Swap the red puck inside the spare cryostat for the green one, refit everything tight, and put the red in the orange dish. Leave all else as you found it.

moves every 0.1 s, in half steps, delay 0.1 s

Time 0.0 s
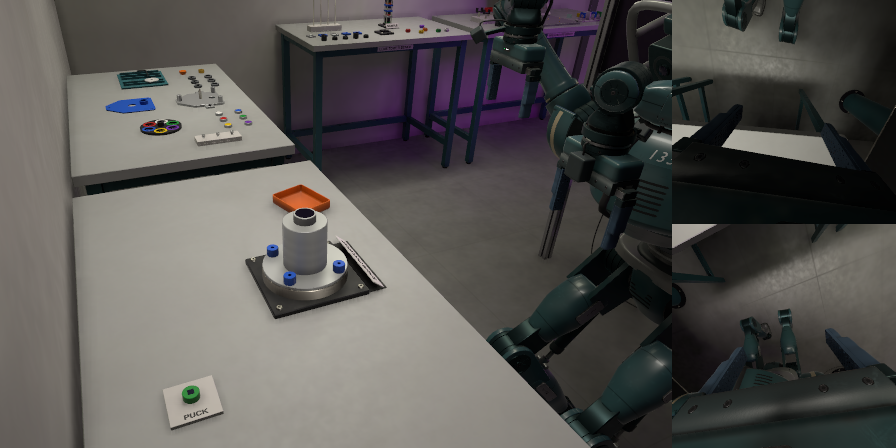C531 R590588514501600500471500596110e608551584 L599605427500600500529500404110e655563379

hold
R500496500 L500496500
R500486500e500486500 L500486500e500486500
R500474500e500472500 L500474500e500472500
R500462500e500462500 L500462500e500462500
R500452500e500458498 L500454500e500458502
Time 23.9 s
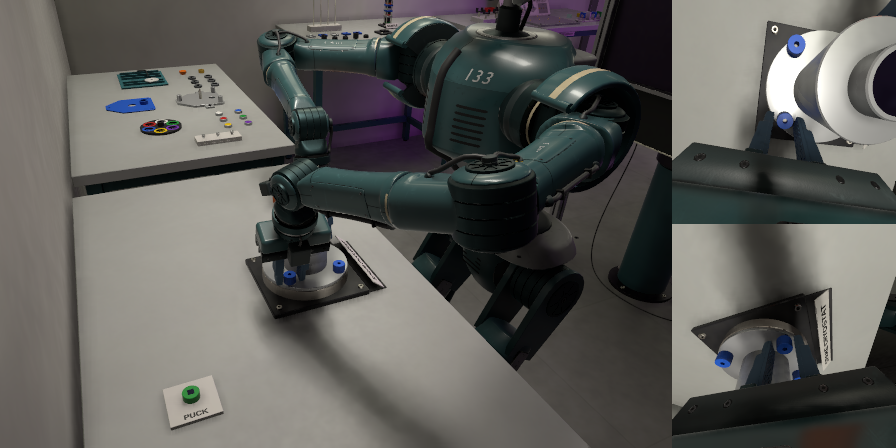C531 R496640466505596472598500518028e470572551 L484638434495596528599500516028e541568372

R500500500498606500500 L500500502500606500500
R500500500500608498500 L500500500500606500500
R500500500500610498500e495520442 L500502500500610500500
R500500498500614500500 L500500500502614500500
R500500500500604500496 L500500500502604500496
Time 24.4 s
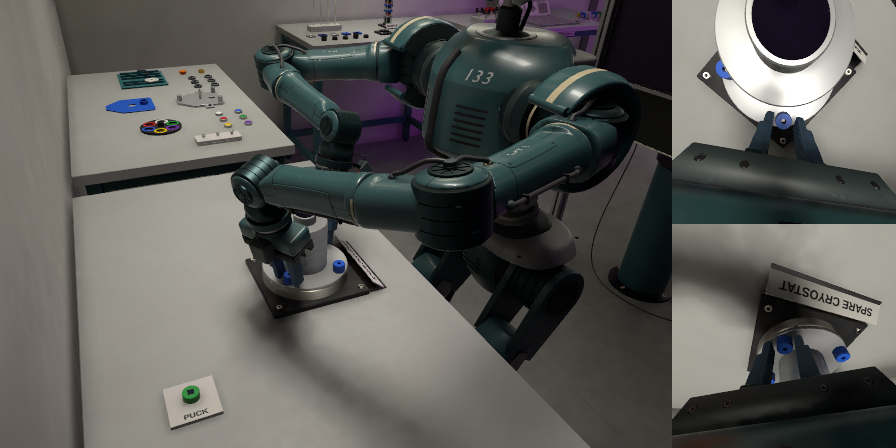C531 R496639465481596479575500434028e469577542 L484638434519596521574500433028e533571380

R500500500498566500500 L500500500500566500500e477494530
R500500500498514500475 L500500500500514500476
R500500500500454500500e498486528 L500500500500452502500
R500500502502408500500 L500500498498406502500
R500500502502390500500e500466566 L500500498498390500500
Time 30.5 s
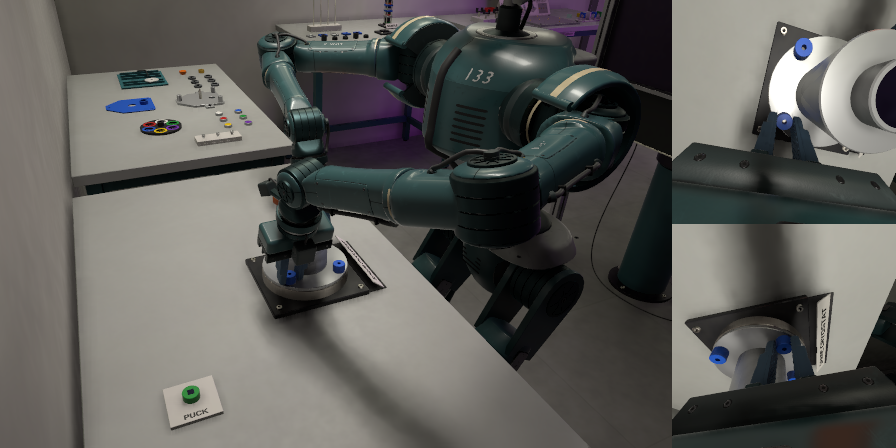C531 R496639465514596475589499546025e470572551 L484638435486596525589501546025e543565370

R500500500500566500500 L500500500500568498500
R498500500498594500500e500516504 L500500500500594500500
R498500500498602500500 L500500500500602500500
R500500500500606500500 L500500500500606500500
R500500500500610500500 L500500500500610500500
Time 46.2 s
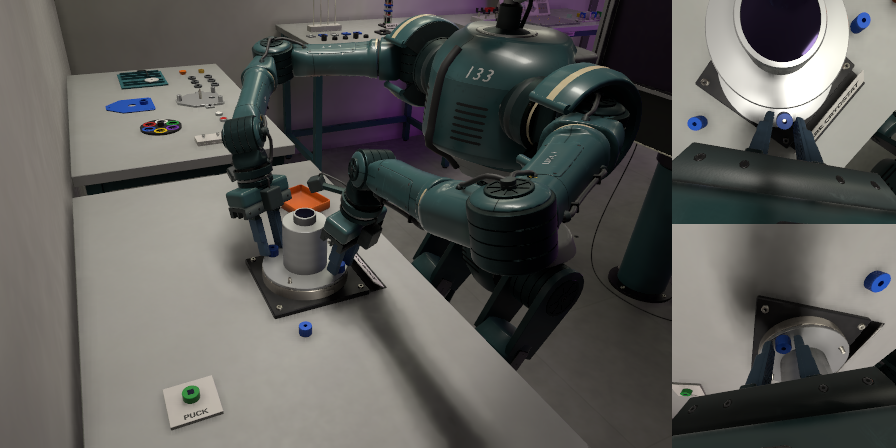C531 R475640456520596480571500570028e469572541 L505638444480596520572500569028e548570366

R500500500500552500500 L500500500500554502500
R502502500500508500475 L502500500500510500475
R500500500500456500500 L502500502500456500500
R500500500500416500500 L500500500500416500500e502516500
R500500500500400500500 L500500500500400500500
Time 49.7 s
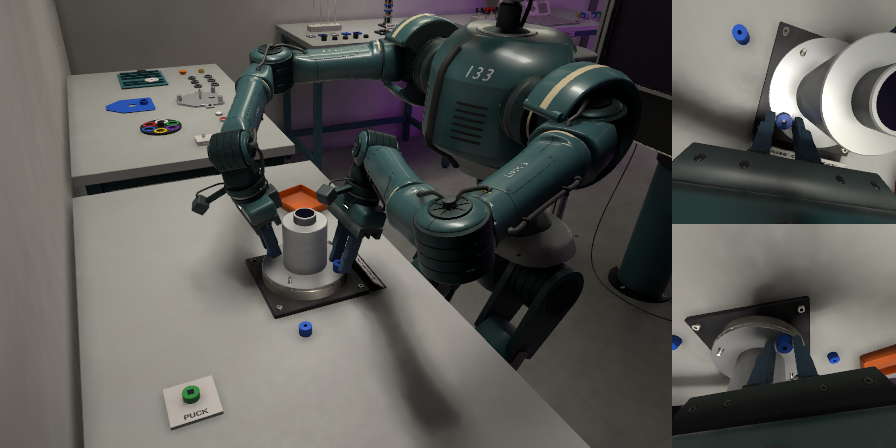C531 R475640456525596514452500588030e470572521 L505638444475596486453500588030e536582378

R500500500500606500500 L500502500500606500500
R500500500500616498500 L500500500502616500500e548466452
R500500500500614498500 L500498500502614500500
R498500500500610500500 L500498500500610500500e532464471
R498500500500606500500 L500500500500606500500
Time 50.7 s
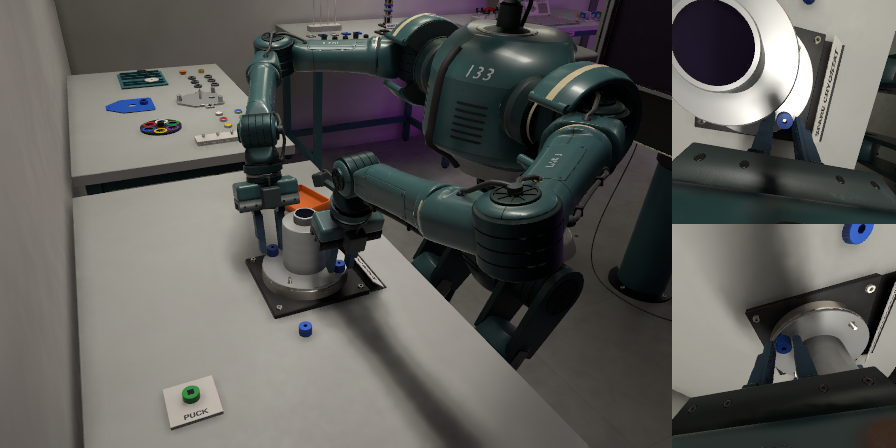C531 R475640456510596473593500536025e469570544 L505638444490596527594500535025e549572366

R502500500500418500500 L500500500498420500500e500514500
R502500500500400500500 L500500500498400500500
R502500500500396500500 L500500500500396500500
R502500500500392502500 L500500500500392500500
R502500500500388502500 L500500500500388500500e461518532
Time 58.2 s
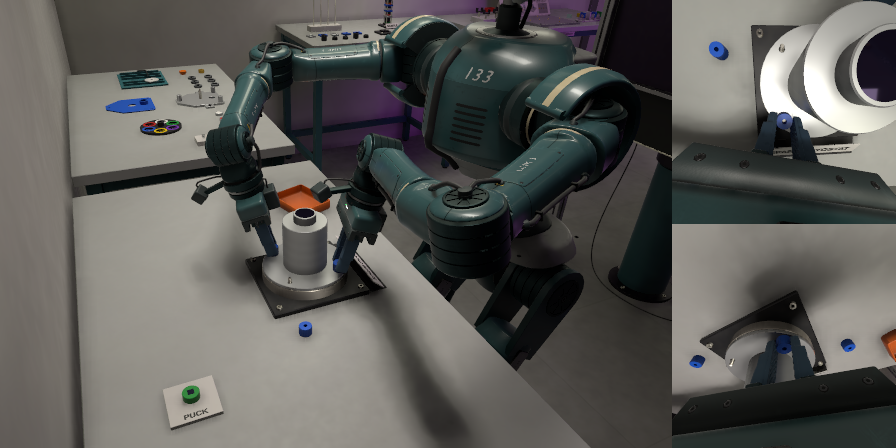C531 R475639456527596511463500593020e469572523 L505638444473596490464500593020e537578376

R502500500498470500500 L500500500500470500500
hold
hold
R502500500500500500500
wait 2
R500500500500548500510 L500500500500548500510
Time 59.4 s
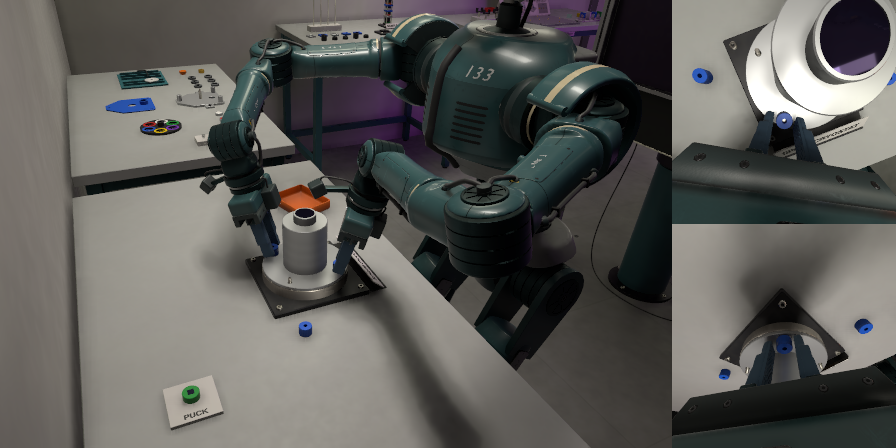C531 R474640456527596490536500593028e469571536 L505638444474596510537500593028e546572368

R500500500498602500500 L500500500500604502500e517474486
R500500500500602498500 L500500500500602502500
R500498500500580498496 L498498500500580500496
R500500500500544500500 L500498500500544500500
R500502500500492500476 L500500500500492500472
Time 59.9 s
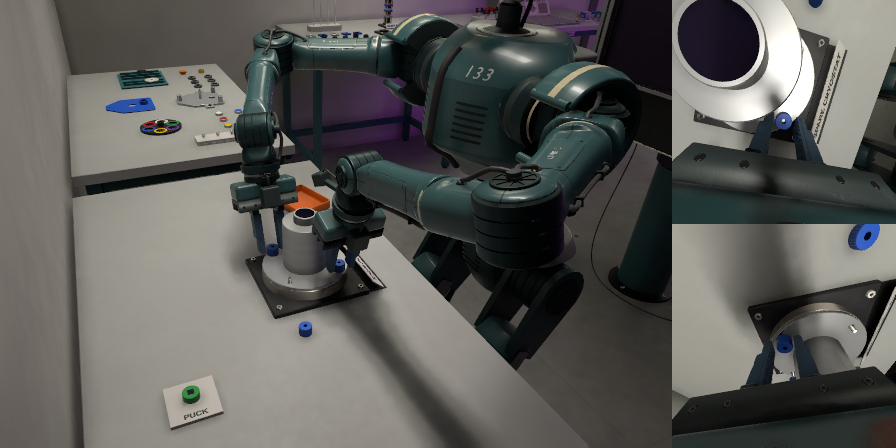C531 R475639456511596474592500539024e469568543 L505638444489596526592500538028e548568366

R498500500500440500500e500504498 L500502500500440500500e504512498
R498500500500408500500 L502502500500410500500
R498500500500398500500 L502502500500398500500
R498500500500394502500 L502502500500394498500
R498500500500390502500 L502502500500390498500
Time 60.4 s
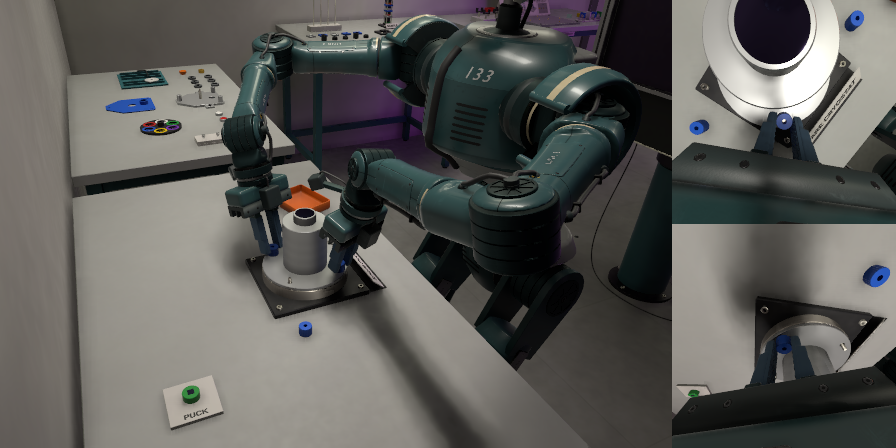C531 R475640456523596483561500580021e469571539 L505638444477596518561500579021e548571367

R498500500500386502500 L502502500500386498500
R500500500500386502500e504498437 L502502500500386498500
R500500500500392502504 L502502500500392500504
R498500500500428500500 L502502500500428500500
R498500500500480500510 L502502500500480498510
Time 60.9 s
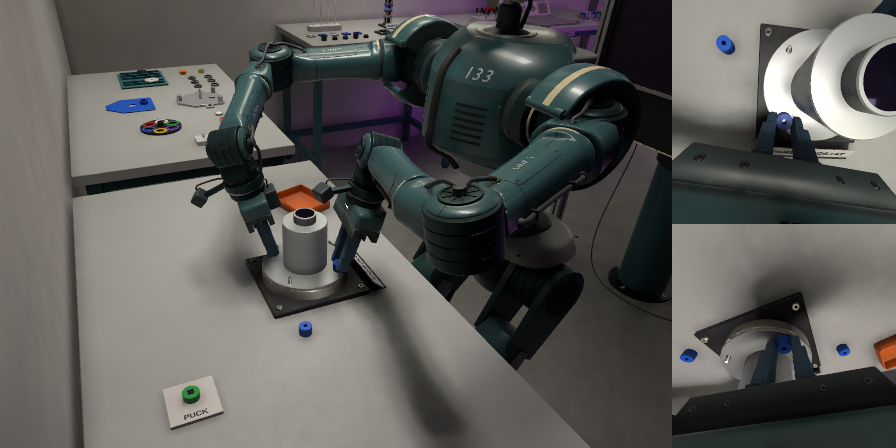C531 R475639456526596511462500593021e469572523 L505637444473596490464500593021e537577376

R500500500500542500507 L502502500500540498507e515486483
R502500500498590500500 L498500500500590500500
R500500500498612500500 L500498500500612502500
R500500500500614498500 L500498500500614500500e544470458
R500500498500608498500 L500500500500610500500
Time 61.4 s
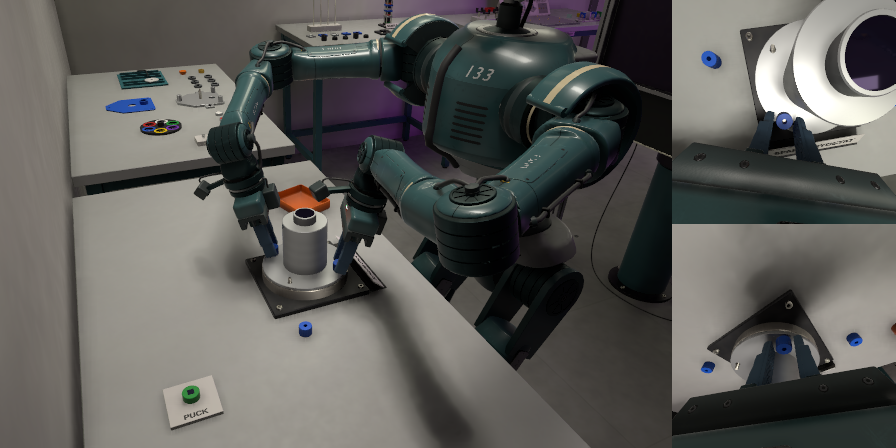C531 R474640456528596495516500599028e469572533 L505638444472596505517500599028e544573369

R500500500500602498500e500482548 L498500500502602500500e528466475
R500498500500602500500 L500500500502602500500
R500498500500600500500 L500498500500600502500
R500500500500582498497 L500500500500582502496
R500500500500546498500 L498500500500546500500
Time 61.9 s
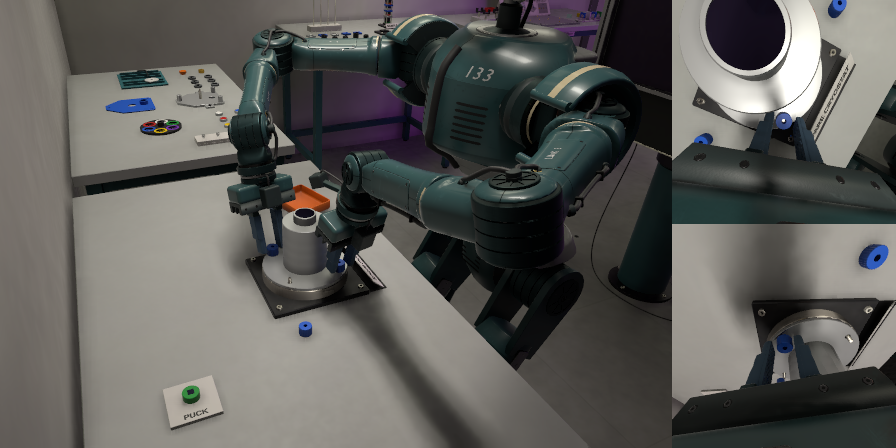C531 R475639456513596475589500546027e469568543 L505638444487596526590500544028e548568366

R498500500500498500475 L500500500500498500474
R500500500500446500500 L502500500500446500500
R498500500500412500500 L502500500500412500500e506536497
R498500500500398502500 L502500500500398498500
R498500500500394502500 L502500500500394498500
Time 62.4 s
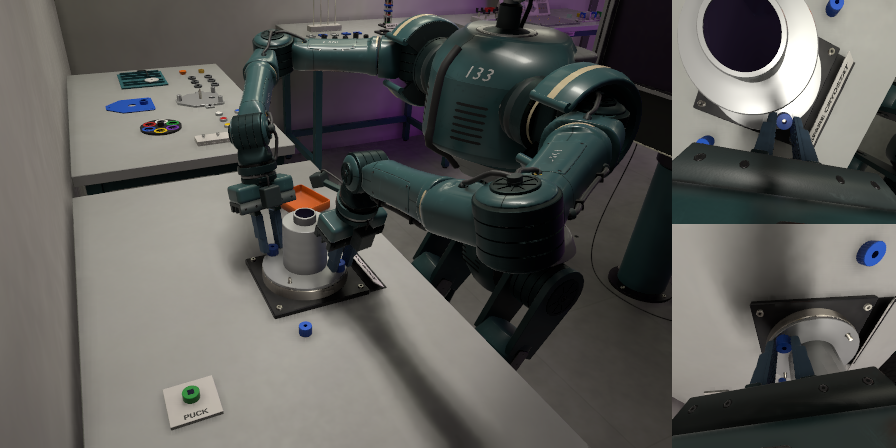C531 R475639456519596478576500565021e469569541 L505638444481596522577500564020e549571366

R498500500500390502500 L500500500500390498500
R498500500500386502500 L500500500500386500500
R500502500500386500500 L500500500500386500500
R500502500500388500505e507494441 L500500500500388500505
R500502500500424500500 L500500500500424500500
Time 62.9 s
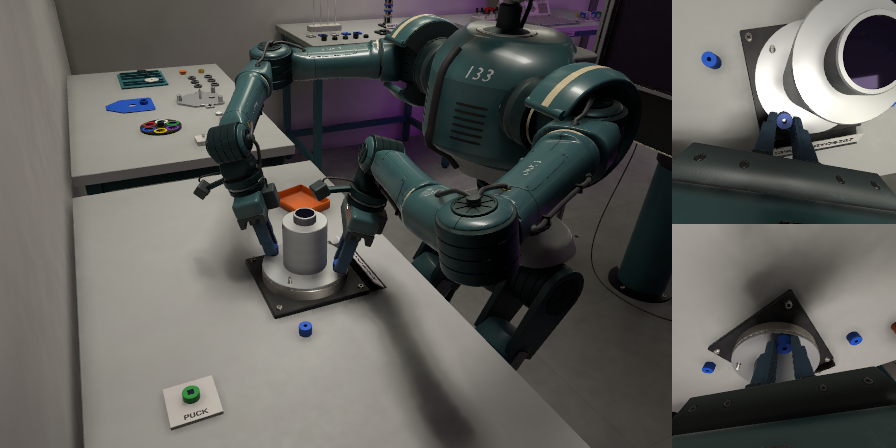C531 R474639456528596505484500599020e469572526 L505638444472596496486500599020e540579374

R500502500500472500510 L500500500500472500510
R500502500498534500508 L500502500500534500508
R502500500498586500500 L500502500502586500500
R502498500500610500500 L500500500502610500500e546466450
R500498500500614498500 L500498500500614500500
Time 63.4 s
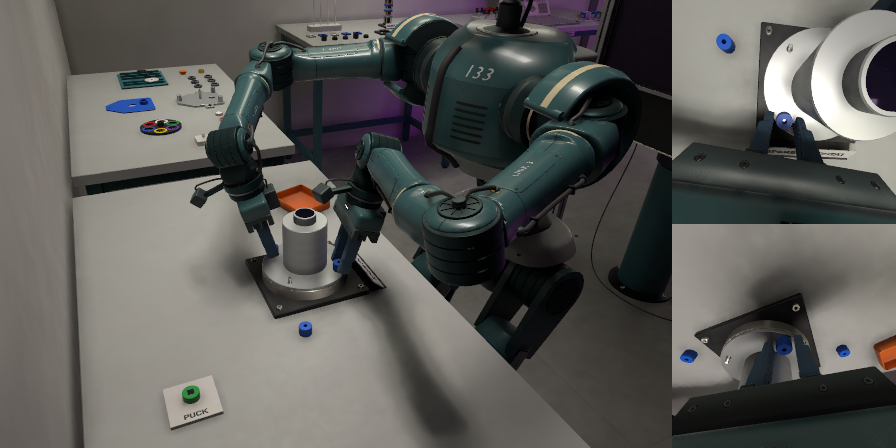C531 R474640456528596505481500598028e469572526 L505638444472596495483500598028e540580374

R498500500500614498500 L500498500500614502500
R498500500500608498500e501486552 L500500500502610502500e532472475
R500498500500604500500 L500500500500604500500
R500500500500602500500 L500500500500600500500
R500500500500584498496 L500500500500584500496
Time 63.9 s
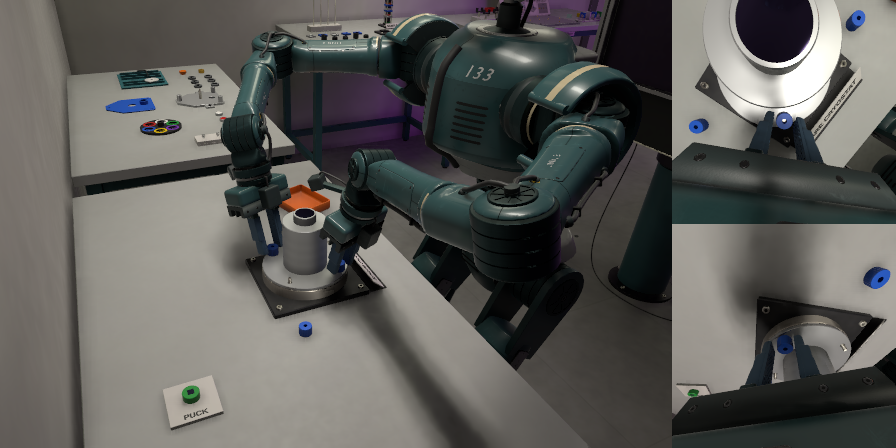C531 R475639456517596477580500560028e469568542 L505638444483596523581500559028e549571366

R500500500500544498500 L500500500500546502500
R500500500500498500474 L500500500500498500476
R500500500500446500500 L500500500500446500500
R498500500500412500500 L502500500500412500500
R498500500500398502500 L502500500500400498500
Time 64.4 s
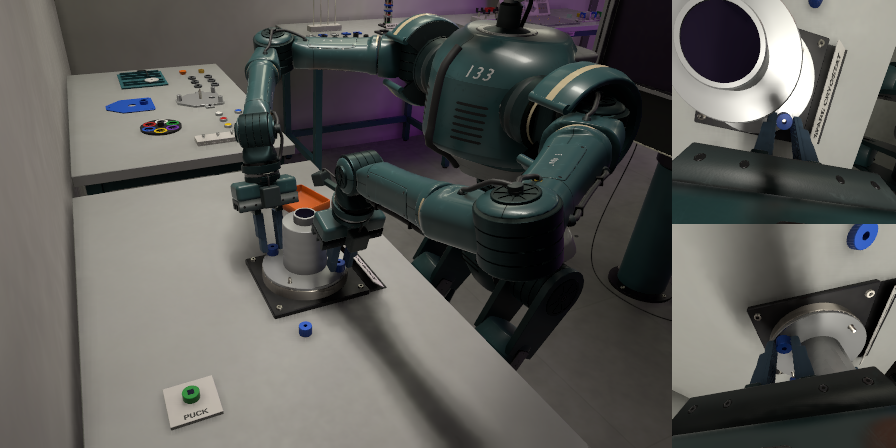C531 R475639456515596475586500551021e469569542 L505638444485596525587500550020e549571366

R498500500500394502500 L502500500500394498500
R498500500500390502500e499502444 L502500500500390498500
R498500500500386502500 L502500500500386500500
R500500500500386502500 L502500500500386500500
R500500500498388500505 L502500500500388498505e456520546
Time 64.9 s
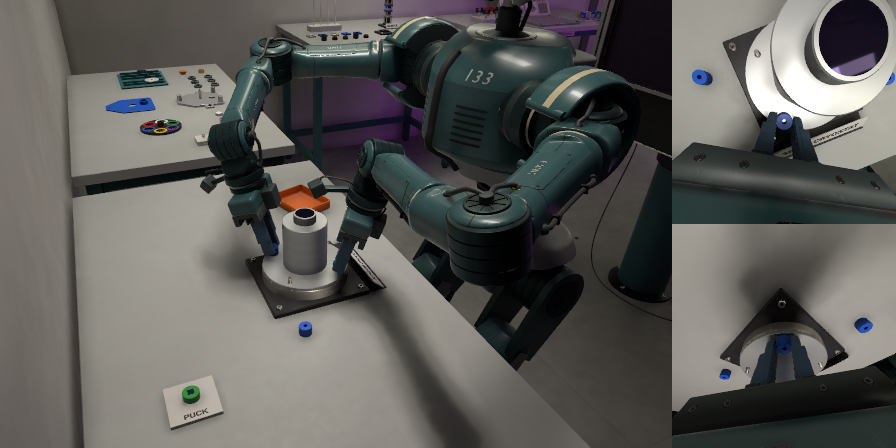C531 R475639456529596502494499600020e469571526 L505638444471596499496500600020e540579374

R500500500498426500500 L502500500500426498500
R500500500500466500500 L502500500500466500500
hold
hold
R500500500500548500510 L500500500500548500510
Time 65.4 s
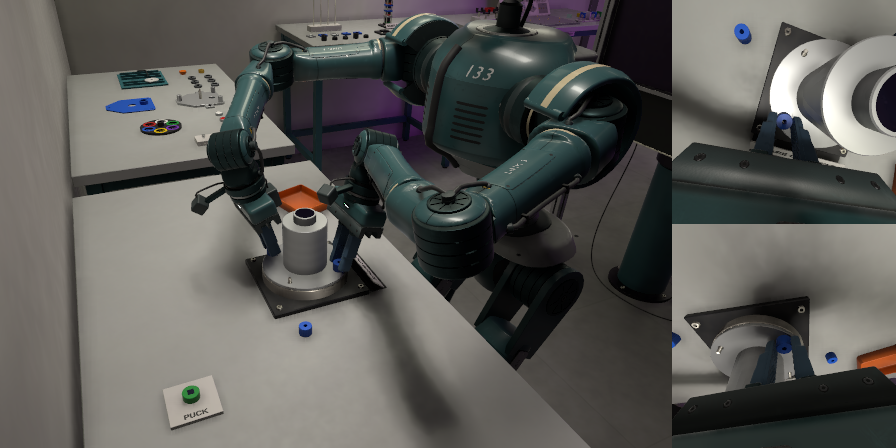C531 R475639456525596514451500587021e470571521 L505638444474596486452500588021e536580378

R500500500500596500507 L500500500500596500507
R500500500500616500500 L498498500500616500500
R500500500498616500500 L498500500500616500500e544470458
R500500500498612500500 L500500500502612500500
R500500500500608498500 L500500500502608500500e528468477
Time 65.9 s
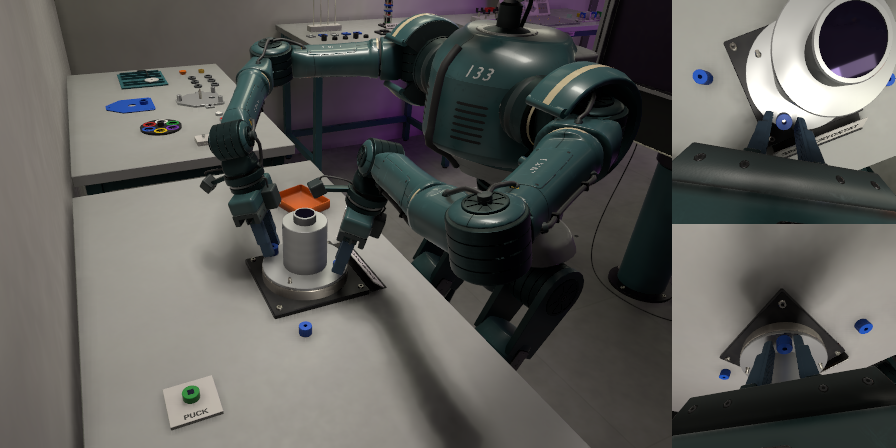C531 R475639456527596493526500597028e469571533 L505638444472596507527500596030e545575369

R500500500500602498500 L500500500500604500500
R498500500500600498500 L500498500500602502500
R500498500500580498497e502480518 L500500500500578502497e504498496
R500500500500542500500 L500500500500542500500
R500500500500492500475 L500500500500492500475
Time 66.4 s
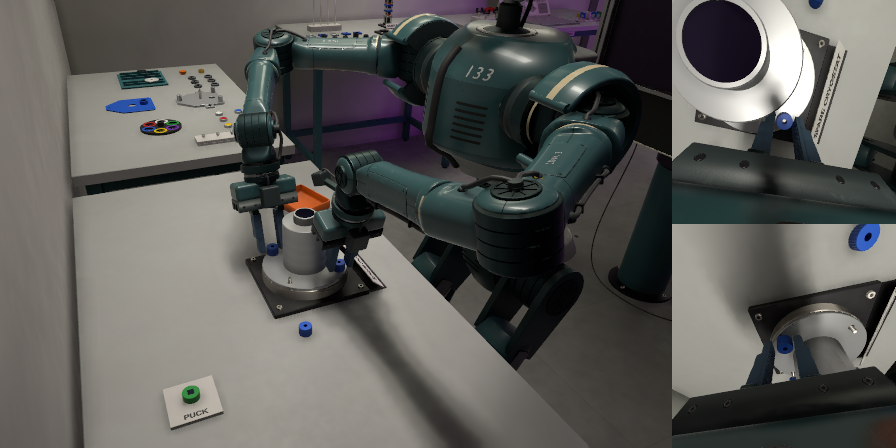C531 R475639456511596473592500539025e469568543 L505638444489596527592500538025e549570366

R500500500502442500500 L500498500500442500500
R498500500502410500500 L500500500500410500500
R498500500500398500500 L500500500500398500500
R498500500500392500500 L500500500500394498500
R498500500500388502500 L500500500500390498500
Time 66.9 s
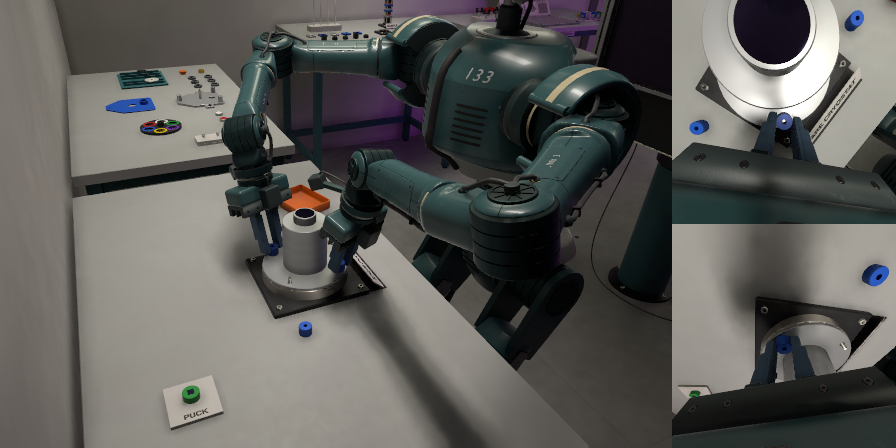C531 R475639456523596483561500579021e469570538 L505638444477596518562500579021e548572366

R498500500498386502500e503500442 L500500500500388498500
R500500500498386500500 L500500500500384500500
R500500500500392500504 L500500500500390500504
R500500500500428500500 L500500500500428500500
R500500500498478500510 L500500500500478500510
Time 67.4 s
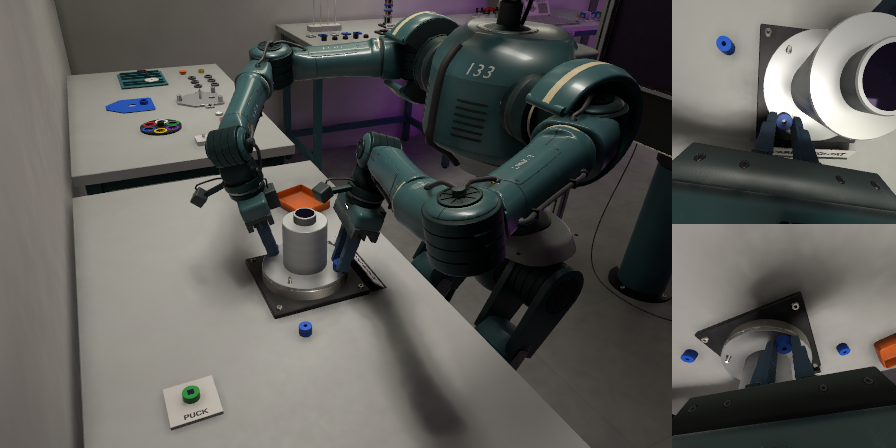C531 R475639456527596511463500593021e470571523 L505638444473596489464500593021e537578377

R500500500498542500507 L500500500502540500507
R500500500500590500500 L500500500502590500500
R500500500500612500500e493494559 L500500500500612500500
R500500500500614498500 L500500500500616500500e543474460
R500498500500612498500 L502500502500612500500
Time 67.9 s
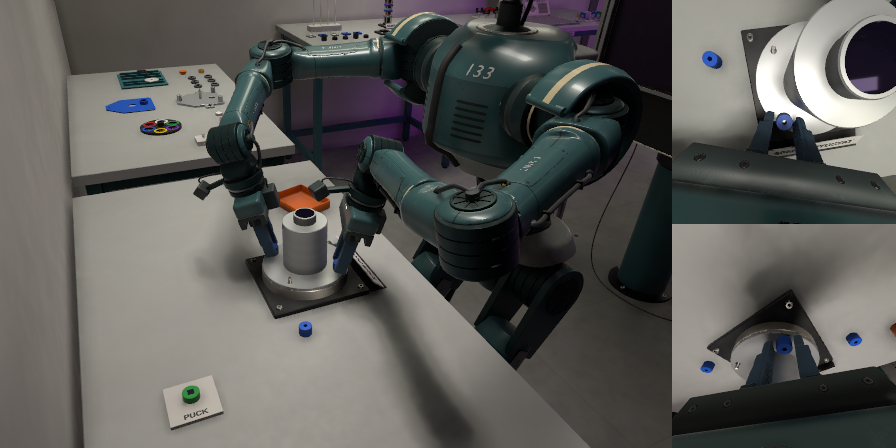C531 R475639456528596499504500600028e469571529 L505638444471596501505500600028e542576371

R500498500500608500500 L500498500502608502500e530468477
R500500500500606500500 L500500500502606500500
R498500500500604498500 L498498498500604500500
R500500500500580498496 L500500500500580502496
R500500500500542500500 L500500500500544502500
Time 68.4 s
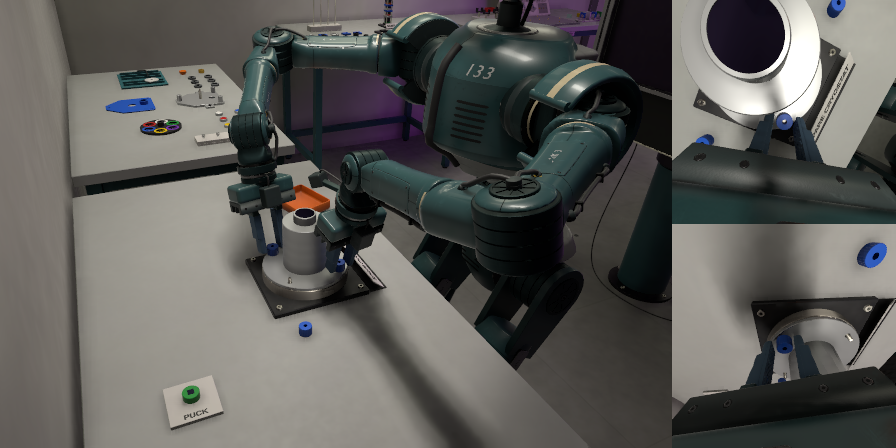C531 R475639456514596476586500551028e469567542 L505638444486596525587500550028e549570366

R500500500500492500475 L500500500500492500472
R500500500500442500500 L500500500500442500500
R498500500500410500500 L500500500500410500500
R498500500500396500500 L500500500500398498500
R498500498500394500500 L500500500500394498500
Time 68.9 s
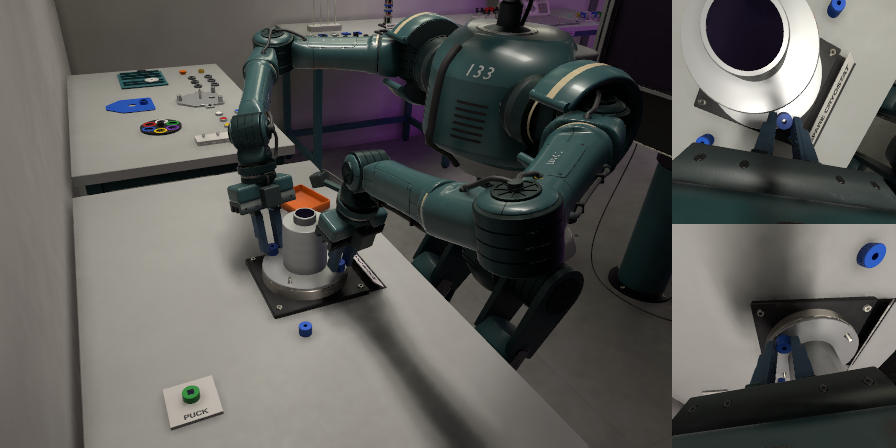C531 R475639456519596479575500566021e469568541 L505637444481596522576500565020e549571366

R500500498500390502500 L498500500500388500500
R502502500498386502500 L500500500500384500500
R502500500498384500500 L500500500500384500500e452522544
R500500500500392500500e507496439 L498500500500392500500
R500498500500428500500 L500498500500428500500
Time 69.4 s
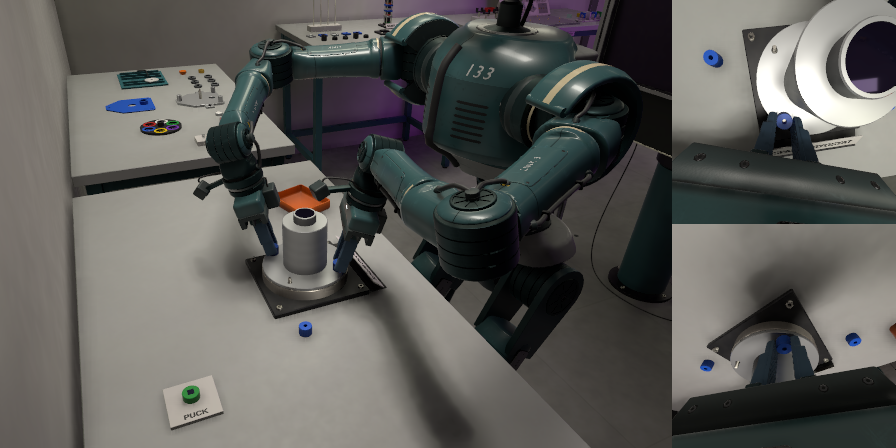C531 R475639456528596505482500598020e469572526 L505637444472596495483500599020e539577374

R500496500500470500500 L500496500500470500500
hold
hold
L500498500
R500498500
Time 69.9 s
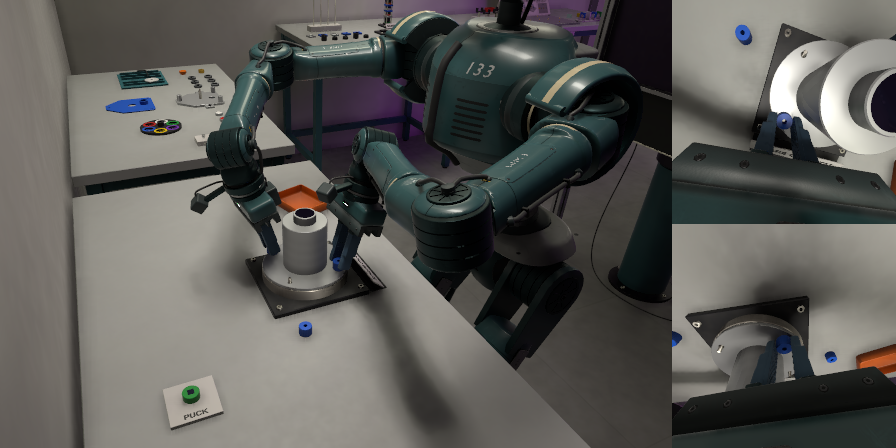C531 R474639456525596514451500587020e470570521 L505637444475596486452500588020e536578378

hold
hold
R500492500 L500492500
R500482500 L500482500
R496468502 L506470497
R489462509 L511462493
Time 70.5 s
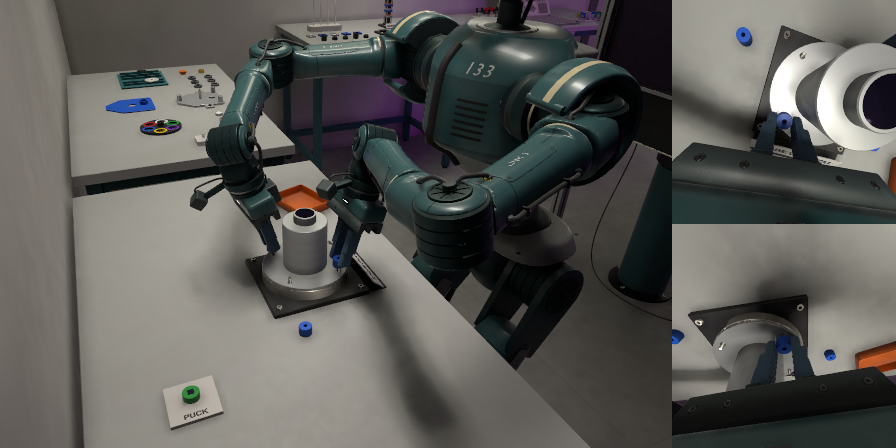C531 R474636456525596514451500587020e470569521 L505635444475596487452500588020e536577378

R474470526 L526470476
R462490548 L538490454
R460518566 L540518434
R465540577 L535542425
R476558566 L526560435
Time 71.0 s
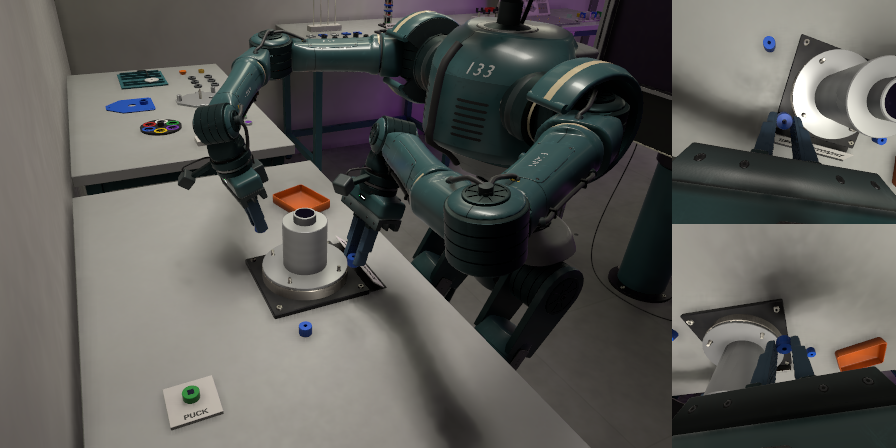C531 R467632465526596514451500587020e469567530 L512631435475596487452500588020e545574369

R484564546 L518564454
R490558523 L510556473
R495546508500500502500 L505544488
R500530502 L502528498
R500516500 L500514500
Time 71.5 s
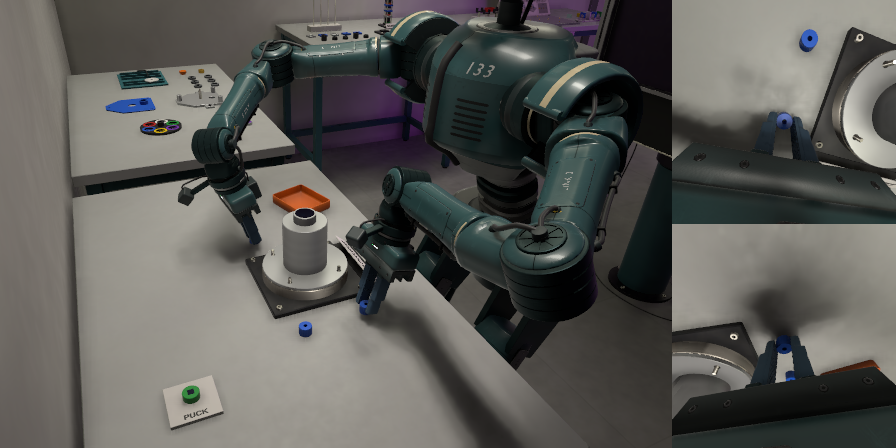C531 R463647476525596514451500587020e469574538 L516646424475596487452500588020e558581362

L500506500
hold
R500502500
hold
R500500500500500500500 L500500500
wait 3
R500500500500500500510 L500500500500500500510
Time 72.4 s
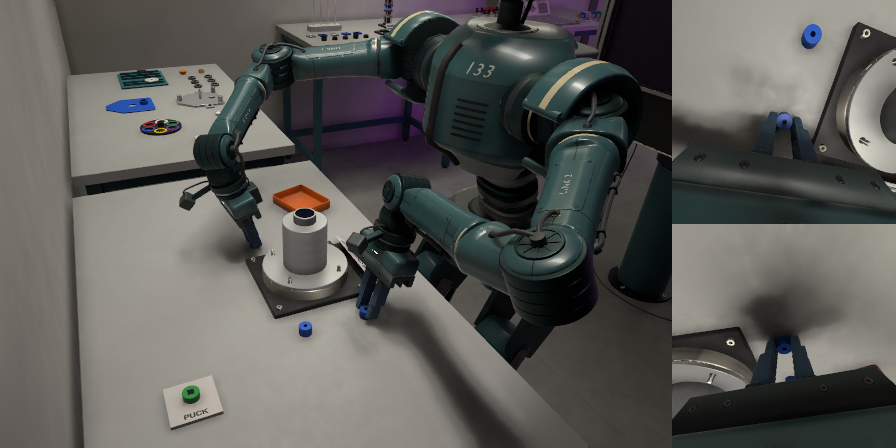C531 R463649476525596514451500587020e469575538 L516647424475596487452500588020e558582362

R500500500500500500509 L500500500500500500509
hold
hold
hold
R500492498500504500500 L500492500500504500500
R502482498498508500500 L500482500500508500500
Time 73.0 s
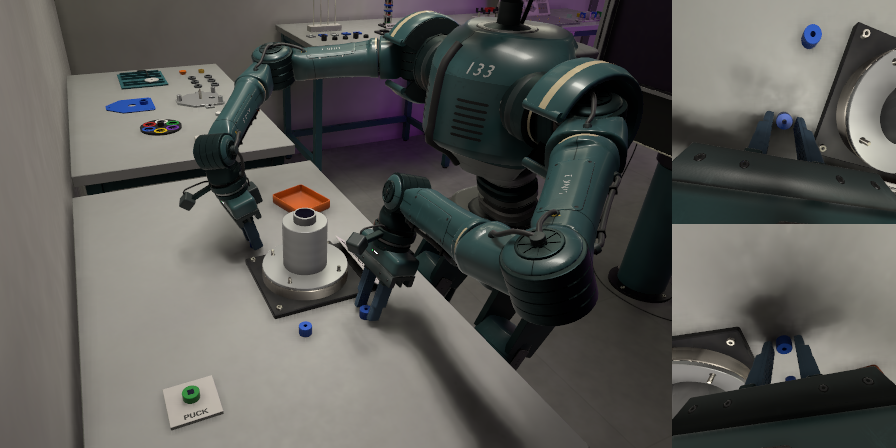C531 R463649476525596514451500587029e469575538 L516647424475596487453500588029e558582362

R504458496498520504500 L502468502502530496500
R505434493497538506540 L504454502503556490540
R511414487497556508540 L508446501503582486540
R516408480499568510540 L510446499502600482540
R520404476499576512540e503474512 L514446497498610480540e521446488
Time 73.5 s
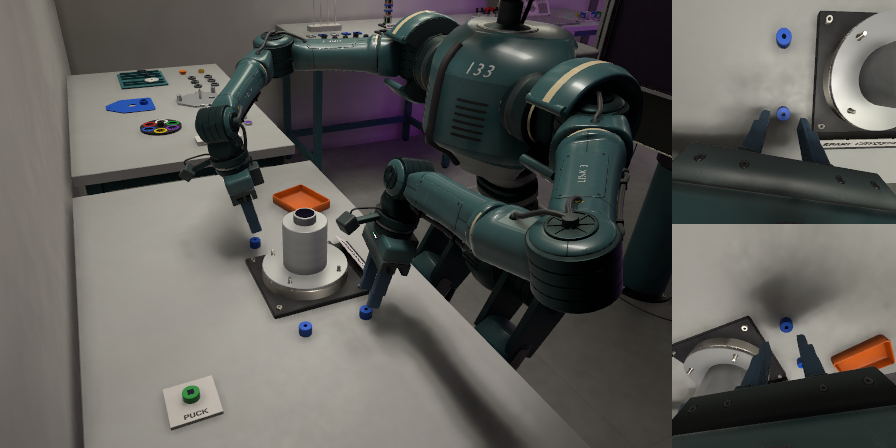C531 R465635474523597505477500597041e469569544 L517638424478598497490501599044e563574358

R526408472501578512540e505442512 L515446493494610482537
R535420467503578512540e503434492 L517448490491608485500
R546434458505576512536e503442470 L517452488489602487500
R558462447507576511500 L513462489489582491500
R565484440509578509500 L507474491493556493500
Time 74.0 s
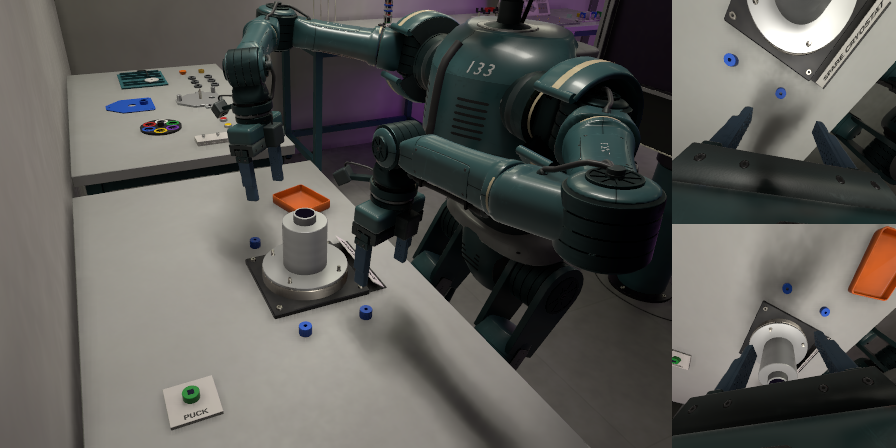C531 R474611464509599495552500586090e470552540 L522622422497600503582501557090e565561357

R565498440509574507500 L504488496496530496500
R560506447507566505500
R545508462506548503500
R528506477504528502500
R513504489502514502500
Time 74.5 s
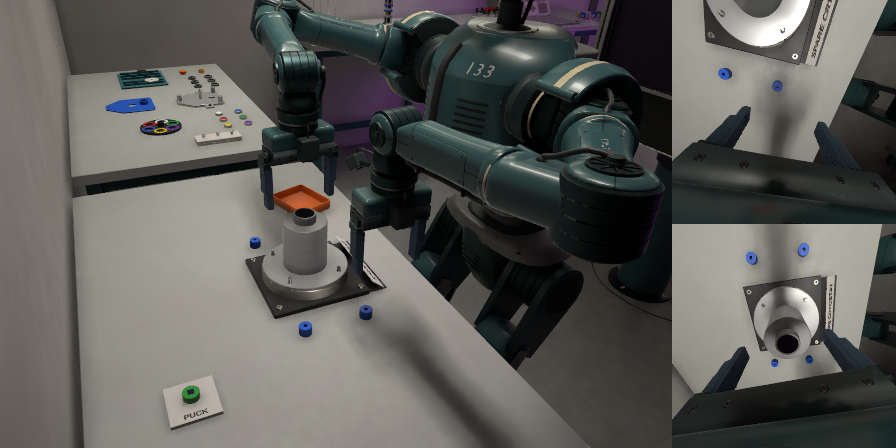C531 R489611451501600500589500545104e472547523 L523620421500600500592500540090e564560358

hold
hold
hold
hold
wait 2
R500512500e500514502 Le502508500
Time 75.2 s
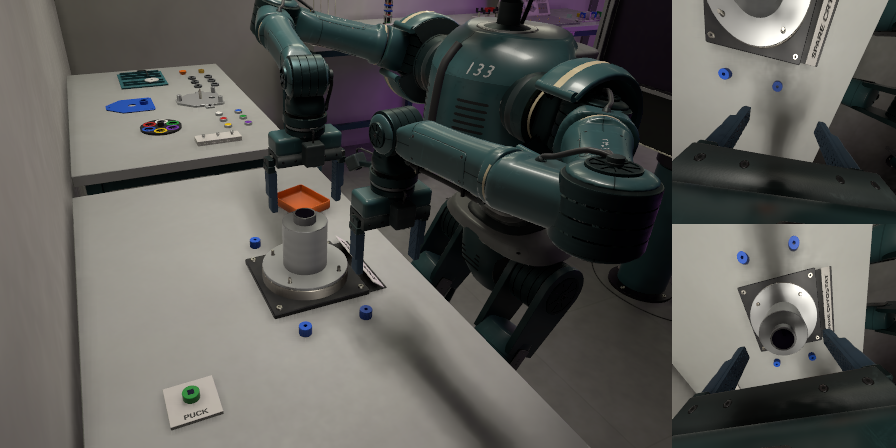C531 R490612450500600500591500541104e472547522 L523620421500600500592500540090e564560358

R500526500
R498538498
R498546498
R500554500 L500500500
R500548500
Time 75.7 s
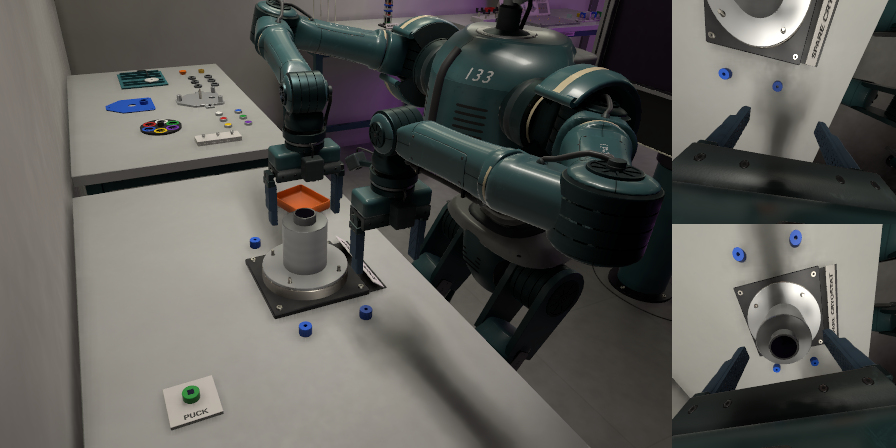C531 R490619450500600500591500541104e471552522 L523620421500600500592500540090e565561358

R500534500
R500518500
R500508500
hold
hold
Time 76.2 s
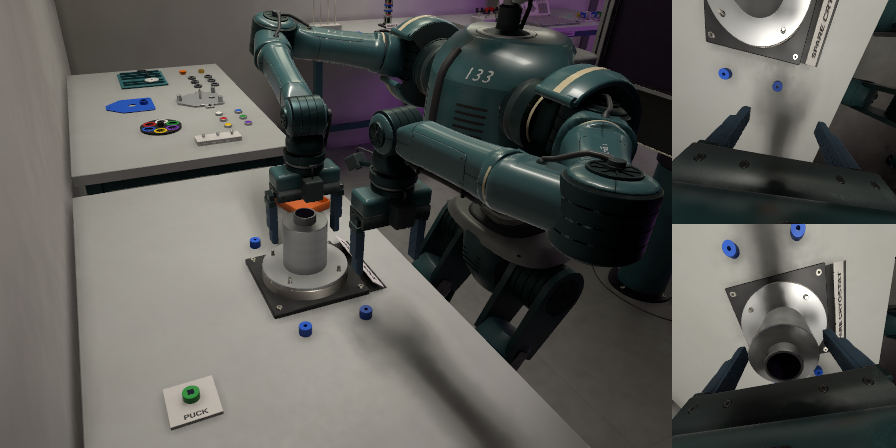C531 R490627450500600500591500541104e471556521 L523620421500600500592500540090e564561358

R500500500500500500460
R500500500500500500460
R500500500500500500460
R500500500500500500460
R500500500500500500460
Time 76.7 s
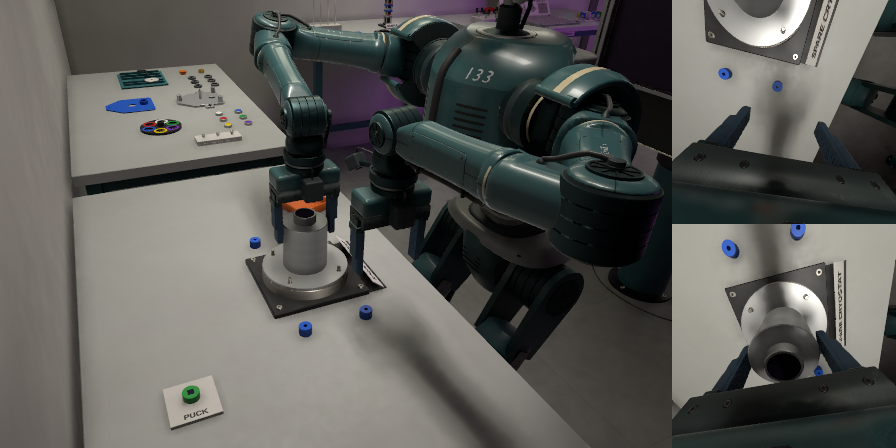C531 R490627450500600500591500541080e471556521 L523620421500600500592500540090e564561358

R500500500500500500490
R500500500500500500490
R500500500500500500490
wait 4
R500486500
R500470500
R500442500
R500418500
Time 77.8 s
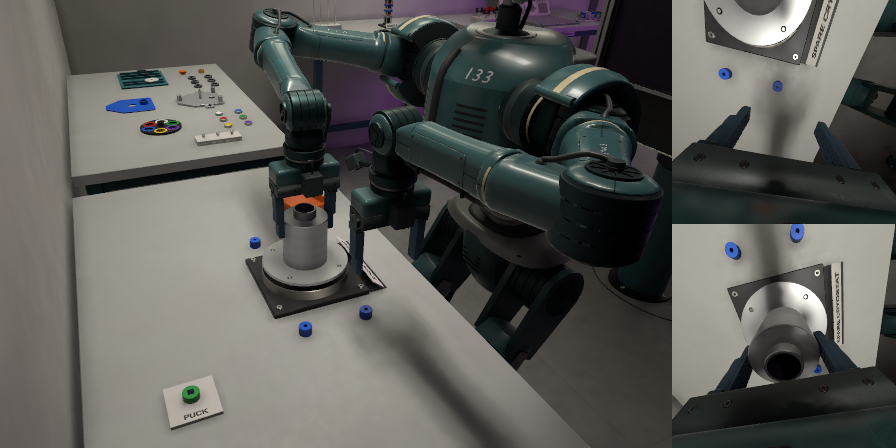C531 R490624450500600501591500541080e471555521 L523620421500600500592500540090e564561358

R500404500
R500406502
R493420511
R480436526e505470534 L500500500
R458464548e499486558
